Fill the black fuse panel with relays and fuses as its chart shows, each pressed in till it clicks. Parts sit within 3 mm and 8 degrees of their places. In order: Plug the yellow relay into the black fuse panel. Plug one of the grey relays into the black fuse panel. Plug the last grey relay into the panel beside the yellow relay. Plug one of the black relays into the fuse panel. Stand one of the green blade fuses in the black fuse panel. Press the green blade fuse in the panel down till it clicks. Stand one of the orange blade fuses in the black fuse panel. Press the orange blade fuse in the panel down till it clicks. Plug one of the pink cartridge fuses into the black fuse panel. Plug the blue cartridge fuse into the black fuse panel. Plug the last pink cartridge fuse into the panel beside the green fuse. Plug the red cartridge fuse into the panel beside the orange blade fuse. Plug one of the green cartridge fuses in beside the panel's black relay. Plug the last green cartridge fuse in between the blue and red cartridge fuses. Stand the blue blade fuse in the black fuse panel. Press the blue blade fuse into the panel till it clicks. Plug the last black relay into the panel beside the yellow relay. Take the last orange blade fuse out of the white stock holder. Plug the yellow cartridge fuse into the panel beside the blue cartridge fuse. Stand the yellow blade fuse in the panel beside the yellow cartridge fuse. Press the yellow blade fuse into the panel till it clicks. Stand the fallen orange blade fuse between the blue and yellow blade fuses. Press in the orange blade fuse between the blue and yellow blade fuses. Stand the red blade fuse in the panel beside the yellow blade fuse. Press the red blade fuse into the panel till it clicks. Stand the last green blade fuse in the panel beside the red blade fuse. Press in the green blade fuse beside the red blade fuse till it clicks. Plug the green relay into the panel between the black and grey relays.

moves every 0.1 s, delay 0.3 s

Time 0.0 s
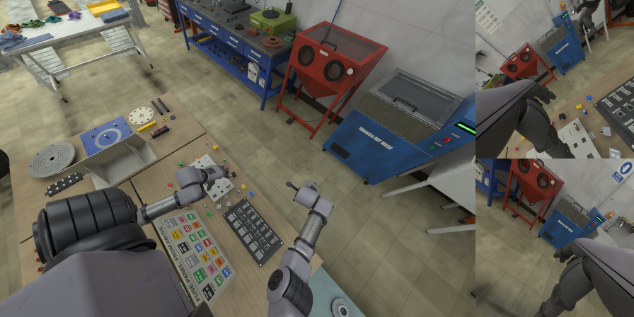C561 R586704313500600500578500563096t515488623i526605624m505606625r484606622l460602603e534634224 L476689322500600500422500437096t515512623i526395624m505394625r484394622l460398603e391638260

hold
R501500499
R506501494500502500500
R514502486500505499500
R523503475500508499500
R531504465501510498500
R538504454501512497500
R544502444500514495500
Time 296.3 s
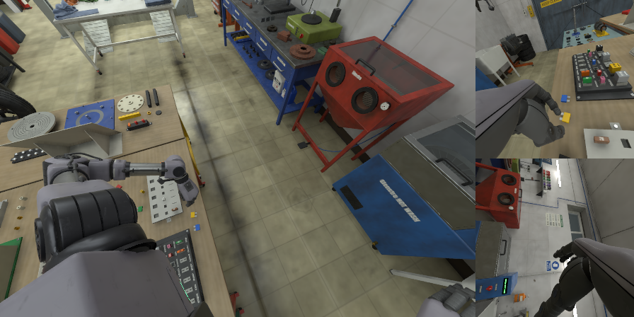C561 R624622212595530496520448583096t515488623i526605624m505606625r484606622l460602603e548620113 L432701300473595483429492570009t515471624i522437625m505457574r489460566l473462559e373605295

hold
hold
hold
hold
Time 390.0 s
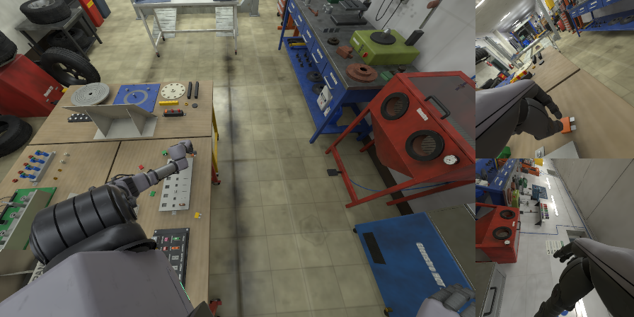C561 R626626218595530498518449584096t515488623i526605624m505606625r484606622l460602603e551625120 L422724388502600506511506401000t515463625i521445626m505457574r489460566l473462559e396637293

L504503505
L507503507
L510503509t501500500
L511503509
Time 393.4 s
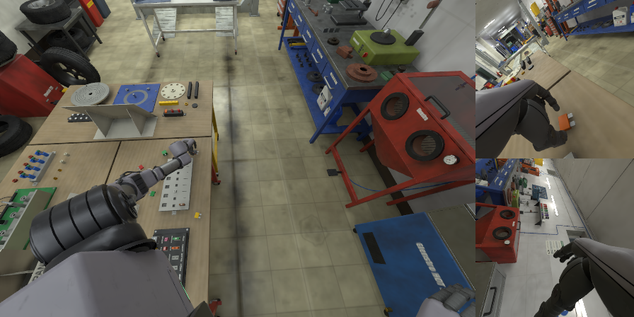C561 R626626218595530498518448584096t515488623i526605624m505606625r484606622l460602603e551625120 L424727392501600503497503400023t515480625i523427626m505457574r489460566l473462559e403639297

hold
Lt500497500i500502500
Lt500494500i500505500
Li500505500
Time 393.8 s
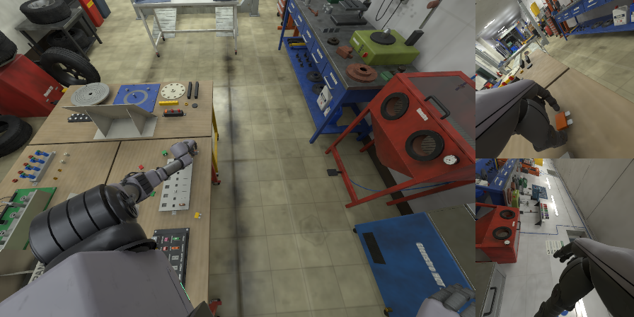C561 R625626218595530498518448584096t515488623i526605624m505606625r484606622l460602603e551625120 L424729392500600503497503400024t515480624i523427626m505457574r489460566l473462559e406641298

Lt500494500i500505500
Lt500494500i499505500
Lt500493500i499506500
Lt500493500i499506500
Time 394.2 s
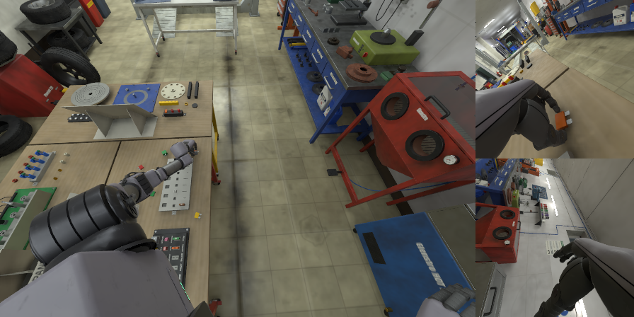C561 R626626218595530498518448584096t515488623i526605624m505606625r484606622l460602603e551625120 L424729392501600503497503400020t515479625i522432626m505457574r489460566l473462559e406640298

Lt501495499i500502499
Lt501491498i500505498m500500499r500500499
Lt501486497i499509497m500500497r500500497l500500498
Lt501485496i499512496
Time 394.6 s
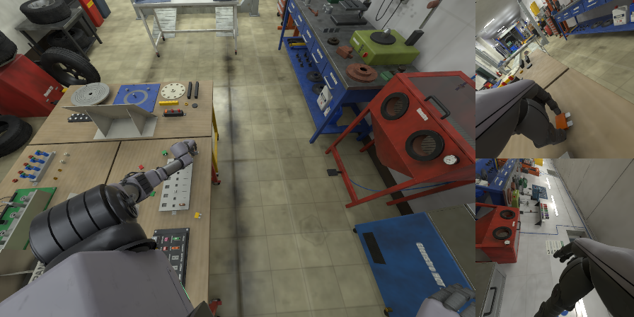C561 R626626218595530498518448584096t515488623i526605624m505606625r484606622l460602603e551625120 L424729392501600503497503400016t514477626i522436626m505457574r489460566l473462559e406640298

L499500500m500500497r500500497l500500497
L499497500m500500497r500500497
L500493500t503487497m500500497r500500497l500500498
L500489500m500500497r500500497l500500498
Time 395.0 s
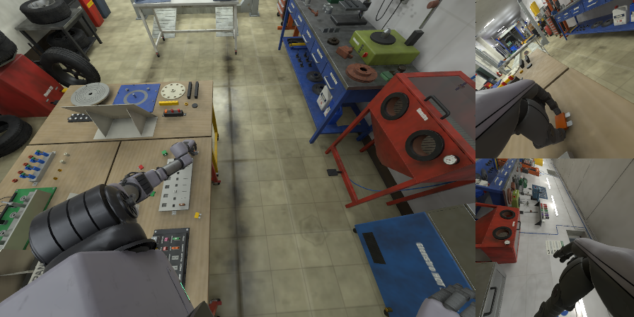C561 R626626218595530498518448584096t515488623i526605624m505606625r484606622l460602603e551625120 L424729392501600503497503400014t514475625i522437625m505457572r489460564l473462557e406640298

L500484500
L500480500m500500497r500499497l500499498
L500481500
L500484500m500500497r500499498l500499498
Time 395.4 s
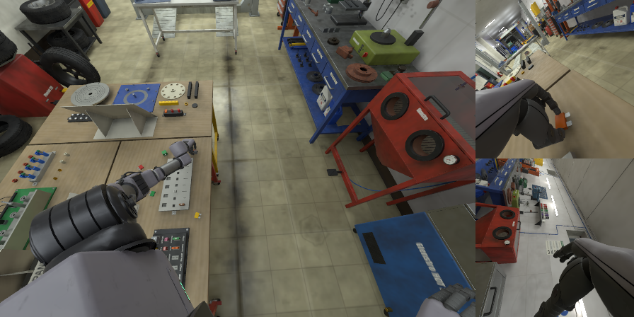C561 R626626218595530498518448584096t515488623i526605624m505606625r484606622l460602603e551625120 L424727392500600503497503400013t514475624i522437626m505456568r489460560l473462555e403639297

L500490500
Lm500499498r500499499l500499498
hold
hold
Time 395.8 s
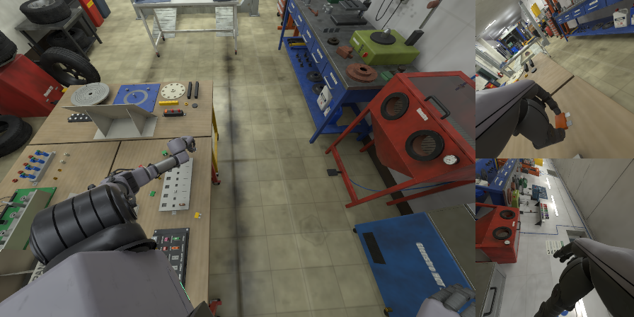C561 R626626218595530498518448584096t515488623i526605624m505606625r484606622l460602603e551624120 L424718392500600503497503400013t514475624i522437626m505456564r488459557l473461552e396635297

hold
hold
hold
L500500501
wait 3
L502500496499496500500t504485497i499515495r500499499l500499500
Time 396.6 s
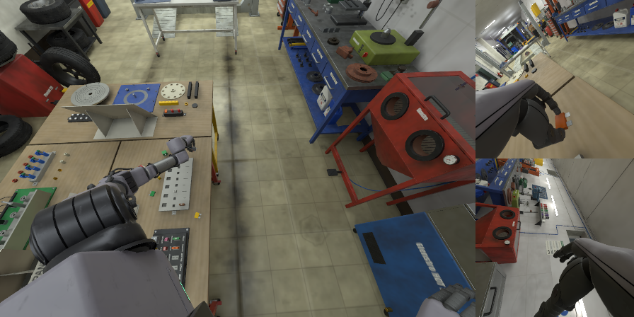C561 R626626218595530498518449584096t515488623i526605624m505606625r484606622l460602603e551625120 L424718392500600503497503400014t514475624i522437626m505455563r488458556l472460551e396634298

L505501491499492500500t504484497
L508502486499487500500t504484496
L509502482499484500500t503484496
L510501481499483500500i499516495
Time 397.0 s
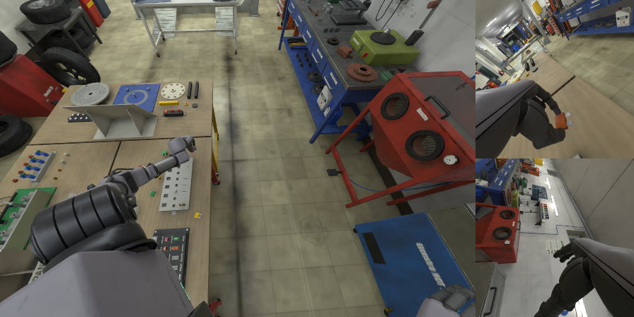C561 R625626218595530498518448584096t515488623i526605624m505606625r484606622l460602603e551625120 L424718392501600503499503400014t514475624i522437626m505455563r488457556l472460551e396634298

L510501481499482500500
L511501480500482500500
L510501480500482501500
L509501479500482501500
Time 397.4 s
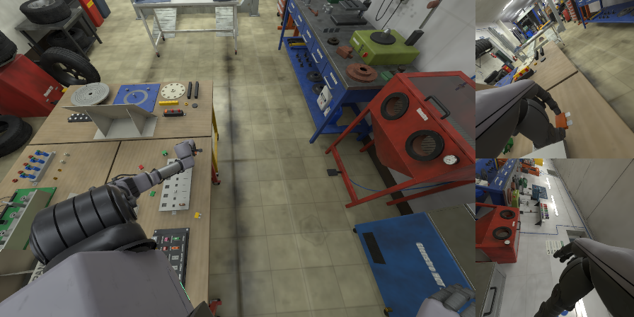C561 R625626218595530498518448584096t515488623i526605624m505606625r484606622l460602603e551625120 L428719384500600501523501403014t515474625i522437626m505455563r488457555l472460551e397638293

L510501479500482500500
L510501479500482500500
L509501479501482500500
L510501479501482500500
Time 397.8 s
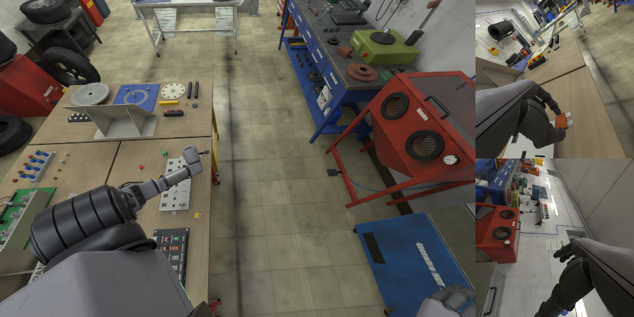C561 R626626218595530498518448584096t515488623i526605624m505606625r484606622l460602603e551625120 L432719375500600502548502413013t515474625i522437626m505455563r488457555l472460551e401643288

L509502478501482501500t500489497
L510504479500482501500
L508504483500486500500t499507503i501493504m500501511r501503511l501503509
L504502491500492500500t499504503i500495504
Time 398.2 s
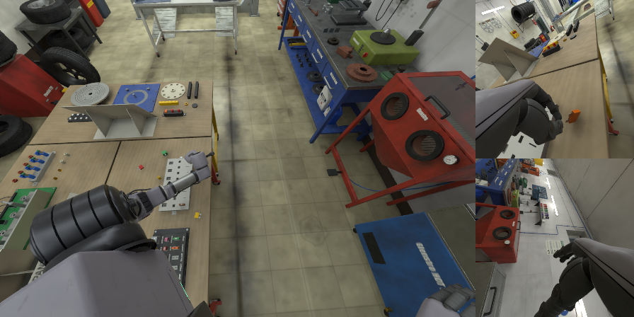C561 R626626218595530498518448584096t515488623i526605624m505606625r484606622l460602603e551625120 L436719367500600503567503426000t517462622i521450622m505455563r488457555l472460551e407647283

Lt499501502i500497503
L500500501t500496501i500503501r500500502
Lt500494500i499506500
L500497500t500494500
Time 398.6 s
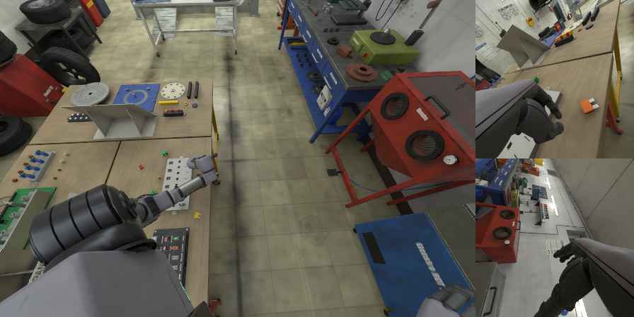C561 R625626218595530498518449584096t515488623i526605624m505606625r484606622l460602603e551625120 L439720360498600504581503441000t515465624i521445626m505457573r489460565l473463559e414651279

L500490500t500497499i499505498
L500482500t501494498i500506498m500500499r500500499l500500499
L500477500t501496499i500502500r500500498l500500498
L499477500t501495499r500500499l500500499
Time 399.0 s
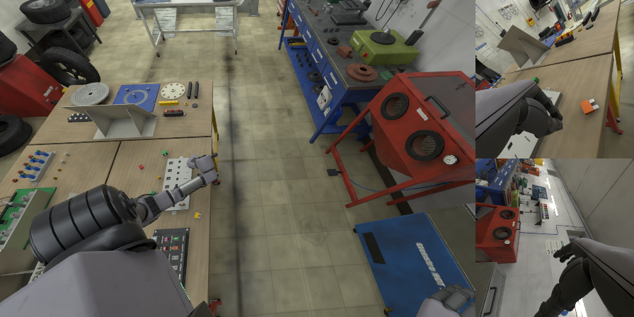C561 R626626218595530498518449584096t515488623i526605624m505606625r484606622l460602603e551625120 L439719361498600503581503441000t515460625i521450626m505456574r489460566l473463560e414651279

L500486500t501494499i500502499m500500499r500500499l500500499
Lt501495499
Lt501496499i500501500
Lt501497499i500498501m500500501r500500501l500500501
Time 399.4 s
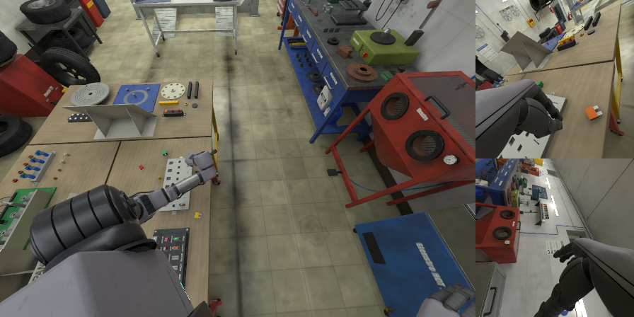C561 R626626218595530498518448584096t515488623i526605624m505606625r484606622l460602603e551625120 L439711361498600504581503441000t514461625i521451625m505456573r489460565l473463558e409649280

B499501499
Lt501495498i500502499 B492504492
L499500500t501494498i500506498m500500498r500500499l500499499 B480511481
Lm500500497r500500497l500500498 B467518469
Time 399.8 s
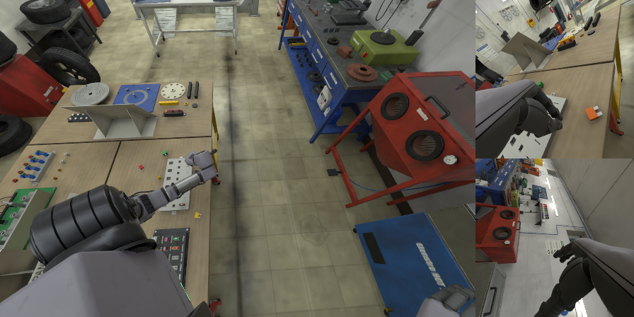C561 R626626218595530498518448584096t515488623i526605624m505606625r484606622l460602603e551625120 L439710360498600503581503441000t514460625i521449626m505456573r489460565l473463558e409649281

Lm500500497l500500497 B457524459
Lm500500497r500499497l500500498 B450528452
Ll500499498 B446531448
Li500504498 B445532447
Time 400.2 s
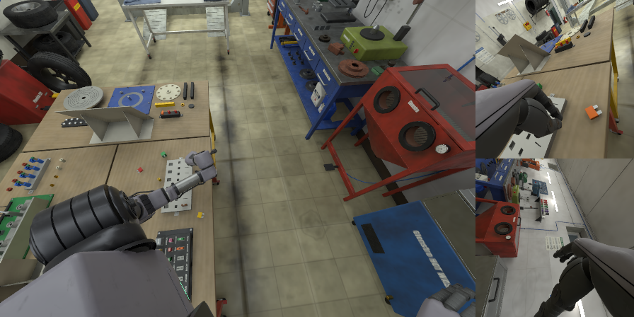C562 R629625212595530498518448584096t515488623i526605624m505606625r484606622l460602603e554624113 L443710354498600503581503441000t514459624i521449626m505456571r489460564l473462558e413649274

B450530451
B455527455
B463521465
Lt501496499 B474514475
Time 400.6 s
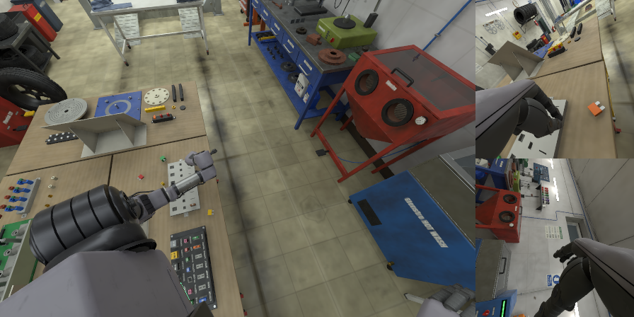C560 R625624212595530494521449583096t515488623i526605624m505606625r484606622l460602603e552622118 L444708361498600503578504438000t514459624i521450626m505456569r488459561l473461555e413647282

B488507488
Li500504499
hold
hold
